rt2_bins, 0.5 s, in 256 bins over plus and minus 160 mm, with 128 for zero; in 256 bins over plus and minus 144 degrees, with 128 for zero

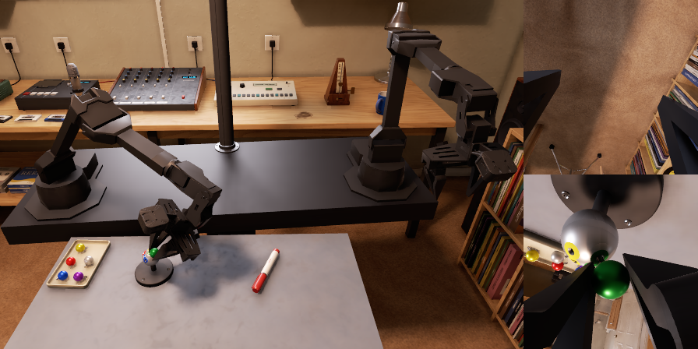R 358 -165 80, 3 -67 -74, 81 45 -38, 19. L 396 473 233, 1 6 -100, 0 100 6, 66. Camera 977 30 682, -84 7 -54, 8 100 -1

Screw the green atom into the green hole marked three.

0 128 127 129 128 123 123 219 128 128 128 128 128 128 0
